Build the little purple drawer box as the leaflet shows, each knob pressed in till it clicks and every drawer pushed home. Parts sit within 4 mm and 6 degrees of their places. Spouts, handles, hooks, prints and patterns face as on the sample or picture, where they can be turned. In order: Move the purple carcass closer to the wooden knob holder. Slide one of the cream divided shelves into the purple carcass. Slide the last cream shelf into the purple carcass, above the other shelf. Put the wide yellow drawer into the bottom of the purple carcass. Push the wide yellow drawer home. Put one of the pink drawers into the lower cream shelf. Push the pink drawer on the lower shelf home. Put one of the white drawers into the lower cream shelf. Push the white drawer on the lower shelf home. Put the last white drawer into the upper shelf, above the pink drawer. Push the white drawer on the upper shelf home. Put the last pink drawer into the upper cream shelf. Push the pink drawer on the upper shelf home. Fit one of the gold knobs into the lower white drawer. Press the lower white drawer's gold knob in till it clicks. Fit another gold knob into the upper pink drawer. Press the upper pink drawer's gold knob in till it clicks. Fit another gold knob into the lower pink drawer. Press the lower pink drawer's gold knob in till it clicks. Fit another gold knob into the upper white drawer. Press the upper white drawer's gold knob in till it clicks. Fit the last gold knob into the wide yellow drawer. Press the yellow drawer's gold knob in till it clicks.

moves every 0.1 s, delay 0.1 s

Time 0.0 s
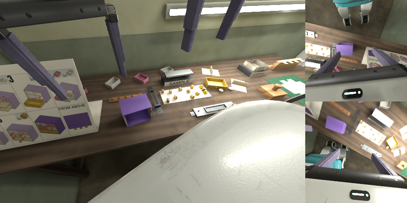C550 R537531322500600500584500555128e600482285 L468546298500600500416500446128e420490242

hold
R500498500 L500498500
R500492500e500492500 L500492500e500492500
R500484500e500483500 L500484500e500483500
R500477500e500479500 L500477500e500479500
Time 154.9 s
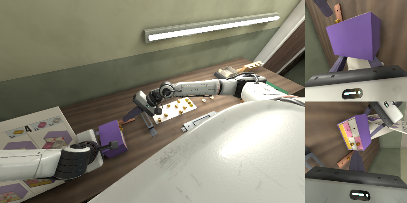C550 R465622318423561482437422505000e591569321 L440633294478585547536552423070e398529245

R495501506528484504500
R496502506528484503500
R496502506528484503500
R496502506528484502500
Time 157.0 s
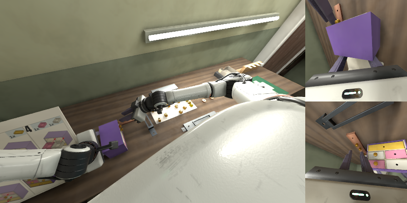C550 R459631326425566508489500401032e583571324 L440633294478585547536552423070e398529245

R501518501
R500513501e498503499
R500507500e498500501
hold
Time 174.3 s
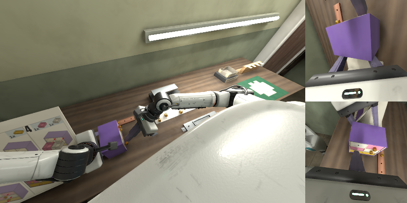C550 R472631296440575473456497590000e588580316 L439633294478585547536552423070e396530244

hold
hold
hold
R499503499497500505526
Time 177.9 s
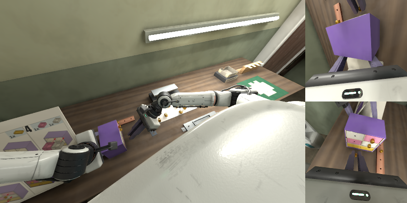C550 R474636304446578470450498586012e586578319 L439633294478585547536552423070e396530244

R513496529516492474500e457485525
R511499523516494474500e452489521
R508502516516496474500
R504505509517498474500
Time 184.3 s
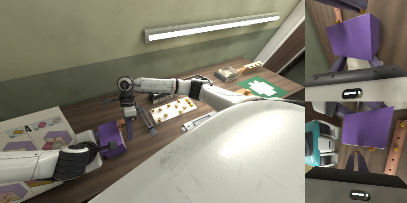C550 R474630296498585448463548580012e550576327 L439633294478585547536552423070e396530244

R491500496
R491500496
R493500497
R496500498
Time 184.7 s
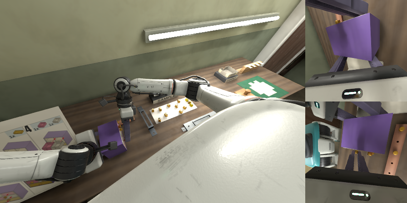C550 R471630295498585448463548580012e547576326 L439633294478585547536552423070e397530244

hold
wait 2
R500500500500500500510
R500500500500500500509
hold
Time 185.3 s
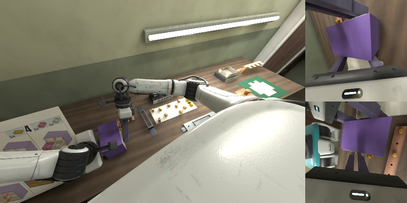C550 R470630294498585448463548580012e546577326 L439633294478585547536552423070e396530244

hold
hold
hold
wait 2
R501500501498502504500
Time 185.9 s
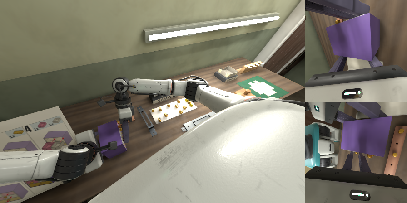C550 R470630294498585448463548580021e546577326 L439633294478585547536552423070e396530244

R503500502496504508500
R506500503494507512500
R506500502493508515500
R505500502494507513500
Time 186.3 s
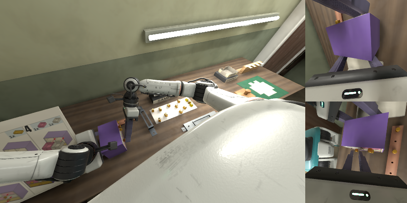C550 R472630295479579442462548579021e561580325 L439633294478585547536552423070e396530244

R503500502496505509479
R502500501497503504500
R501500500499501501500
hold
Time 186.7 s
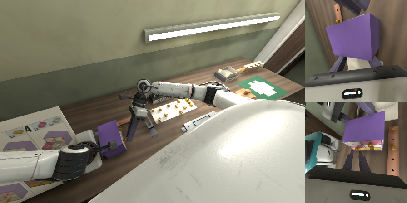C550 R473630296469574441462548579018e568581323 L439633294478585547536552423070e396530244

hold
hold
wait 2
R498500499
R496500498
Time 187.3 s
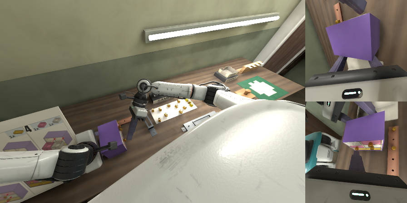C550 R473630296469574441462548579000e567581323 L439633294478585547536552423070e396530244

R493500497
R491500496
R489499495
R487499493
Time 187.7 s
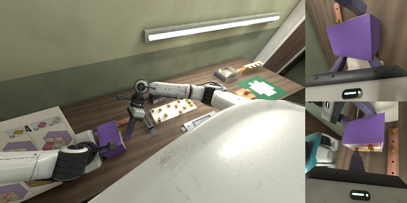C550 R470630295471575441463548579000e564582323 L438633293477585547536552422070e396530243

R487499493
R487498494 L507500502501500499500
R488497494
hold
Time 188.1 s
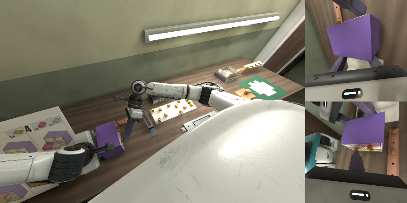C550 R469631294472576441463548580000e562582323 L437633293478585547536552422070e395530242

hold
R493497496
R497497498
R504498501
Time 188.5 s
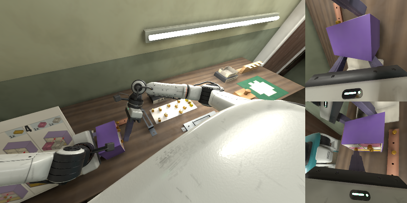C550 R470630294472576441463548580000e563582323 L438633293479585547536552422070e395530242

R509497503
R507491503
R503484501 L500500501
R496484498
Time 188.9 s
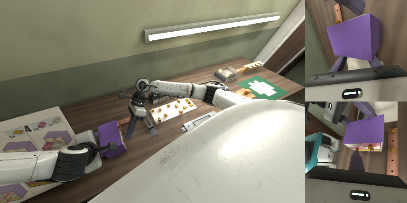C550 R472626295470575441462548579000e567580324 L439633294478585548536552423070e396530244

R491489496
R490494495
R491498496500500499500
R493500497
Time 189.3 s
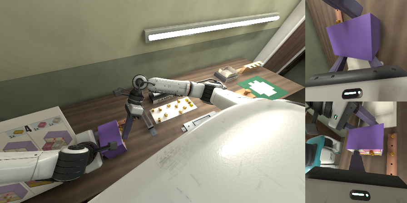C550 R469623294470575441463548579000e563580325 L439633294478585547536552423070e396530244

R494500498
hold
hold
R497499498
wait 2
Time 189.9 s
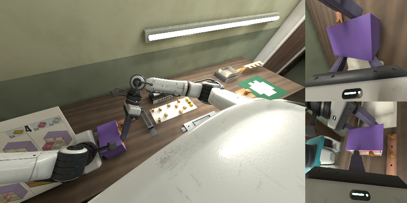C550 R468623294471575441463548580000e562580325 L438633293478585547536552423070e396530243

R501499500
R505499502500500502500
R513496508501498503500
R518493514503494506500
R510492517508487513500 L500499500
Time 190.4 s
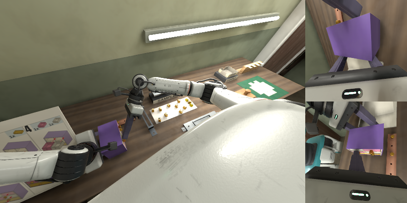C550 R472622296470575441459545579000e568578325 L439633294478585548536552423070e396530244

R498493517512481518500 L500497500
R491493517514478521500 L499496500
R490494516514478521500 L499497500
R490494517514478521500 L500497500
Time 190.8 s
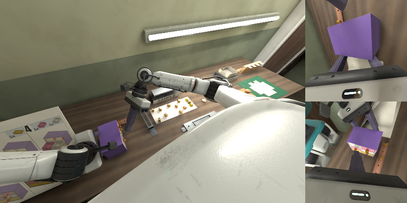C550 R471619303465576446428516568000e568577326 L439632294478585548536552423070e396529243

R490494517514478522500 L500497500
R489495515515478522500 L500498500
R489495514515478521500 L500499500
R488495513515477521500
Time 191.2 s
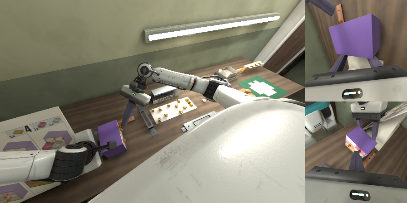C550 R467616311458575449411476539000e567577326 L439631294478585548536552423070e396529243

R487496512516477521500
R485497511517478520500
R482498509517479520532
R481499507518479519500
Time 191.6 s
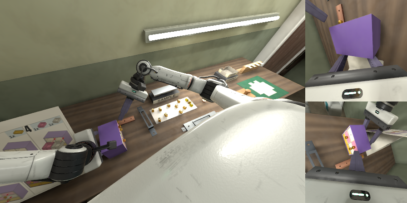C550 R460614316452573452417444498000e563578326 L439631294478585548536552423070e396529243

R482501507519479519500
R482502505520479518500
R482504503521479517500
R482505499521479517500
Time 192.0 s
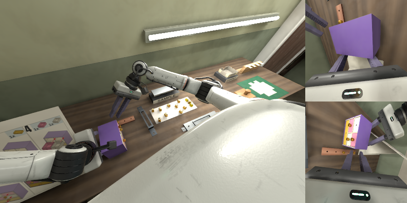C550 R452615318446572457443431455032e558579325 L439631294478585548536552423070e396529243

R484506498521480516500
R484507497522480516500
R484508496522479516500
R484508495522479516500
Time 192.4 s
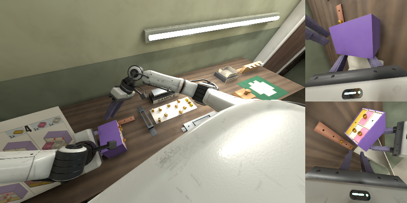C550 R444618317441572463480442421032e556582324 L439631294478585548536552423070e396529243

R483508495522480516500
R483508495522480515500
R484509495522480515500
R484512495522480515500
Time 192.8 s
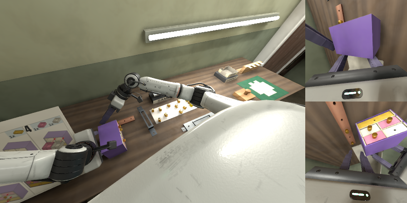C550 R437621315436569467518473406032e553585322 L439631294478585548536552423070e396529243

R486515495520482514500
R491515497512489509500
R497515499
R500508500
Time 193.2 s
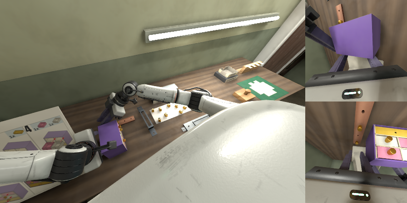C550 R432628314431566469541500409032e552588319 L439631294478585548536552423070e396529243

hold
hold
hold
hold
R501505501
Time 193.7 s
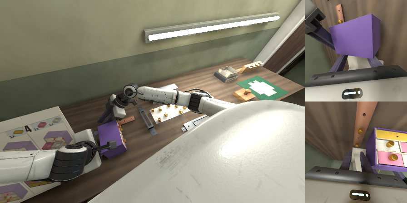C550 R432629314431566469541499409032e552588319 L439631294478585548536552423070e396529243

R501510501501500500500
R501514501
R500516501
R500513500500501499500
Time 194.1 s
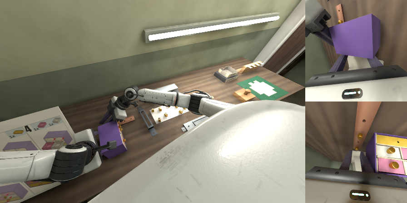C550 R432635314431566470541500409032e552590318 L439631294478585548536552423070e396529243

R500507499
R500503500500500500500
hold
hold
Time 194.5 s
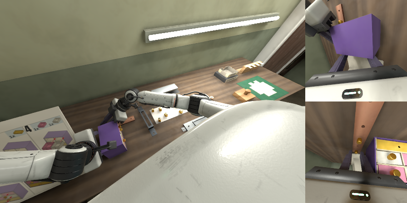C550 R432637314431566470540500408032e552590317 L439631294478585548536552423070e396529243

R500500500500500500468
hold
hold
hold
hold
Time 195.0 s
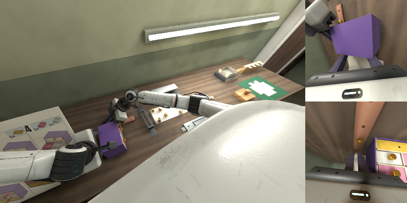C550 R432637314431566470540500408012e552590317 L439631294478585548536552423070e396529243

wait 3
R500496500
R501491501499501500500
R505483505495505497500
R510478509490510495500
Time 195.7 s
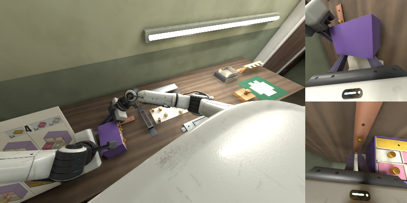C550 R433635314431566470539498408012e553589318 L439631294478585548536552423070e396529243

R515484515484516492500
R519492518480521490500
R522495520478522489500
R523497520477522488500
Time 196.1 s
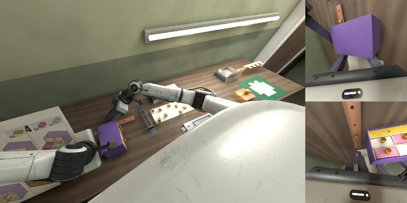C550 R440628321432568471511470405012e559586321 L439631294478585548536552423070e396529243

R522497519478523488500
R521496517478523489500
R522496514478523489500
R523496511478523488500
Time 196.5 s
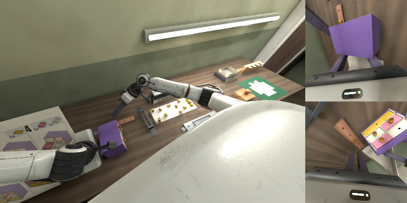C550 R450627329434569471472441424012e566584322 L439631294478585548536552423070e396529243

R524494504478523488500
R526493498479523489500
R527493494479524489500
R527493491478524489500
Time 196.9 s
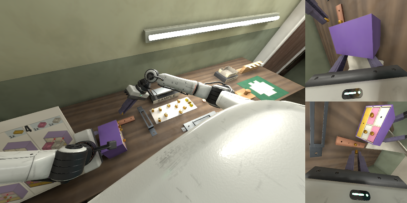C550 R462624330435571472440430463012e576580321 L439631294478585548536552423070e396529243

R524493488478524489500
R521494485479524488500
R516494481479524489500
R512495478479524489500
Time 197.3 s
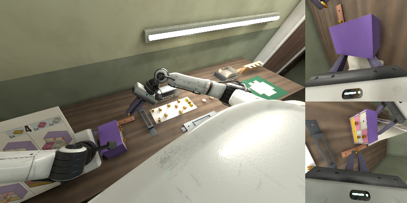C550 R472621325437572472423437512012e587577319 L439631294478585548536552423070e396529243

R509496475479524489500
R507497473479525489500
R506496472479525489500
R505497471479525489500
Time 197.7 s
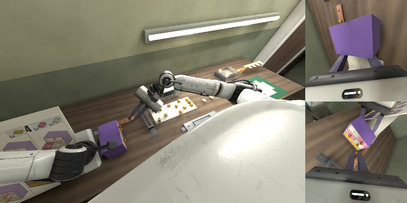C550 R476619313438574473428461558012e591575317 L439631294478585548536552423070e396529243

R504498470479525489500
R503499472480523490500
R499507477485517492500
R494514483490511495500
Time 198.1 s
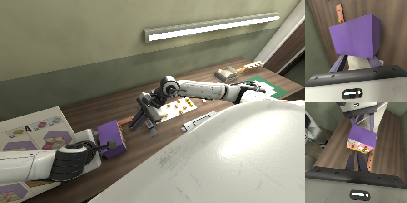C550 R477618301440575473451493587012e592577316 L439631294478585548536552423070e396529243

R492511490495506498500
R493504495
R496500498
hold
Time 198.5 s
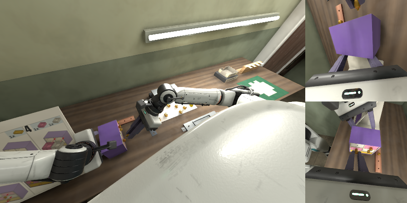C550 R474622296440575472458500591012e589580315 L439631294478585548536552423070e396529243

hold
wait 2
R497500499
R494500497
R491501496500500499500
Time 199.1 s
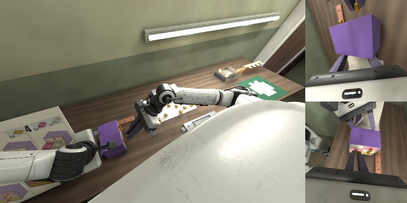C550 R473622296440575472457500590012e588581316 L439631294478585548536552423070e396529243

R490501496
R492500497
R496500498
hold
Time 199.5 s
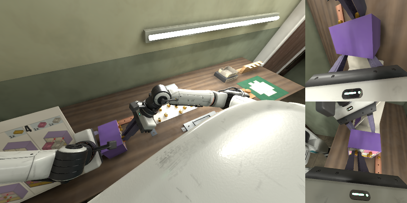C550 R469622294441576472458500591012e584583316 L439631294478585548536552423070e396529243

hold
hold
R500500500500500500510
R500500500500500500509
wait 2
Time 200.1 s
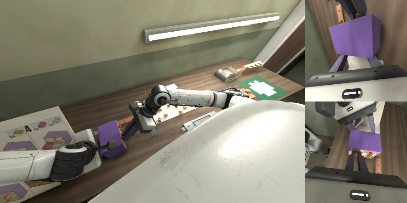C550 R469622294441576472458500591021e584583316 L439631294478585548536552423070e396529243

hold
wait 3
R503499502
R507499503
R508500503
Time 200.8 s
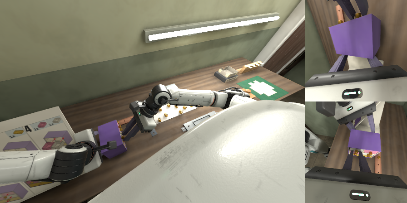C550 R471622295441576472458500591021e585582316 L439631294478585548536552423070e396529243

R507500503
R504500502
hold
hold
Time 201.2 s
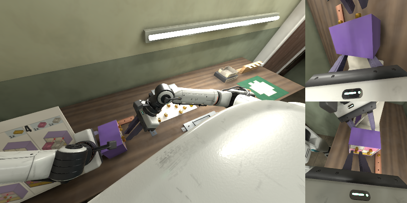C550 R473622296441575472457500591021e587581316 L439631294478585548536552423070e396529243

R500500501500500500479
hold
R500500500
hold
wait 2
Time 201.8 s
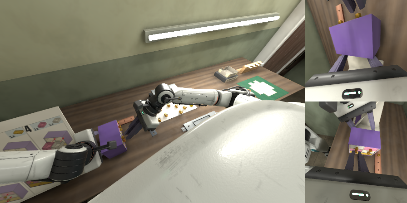C550 R473622296441575472457500591000e587581316 L439631294478585548536552423070e396529243

hold
hold
R499500499
R496500498
R493500497
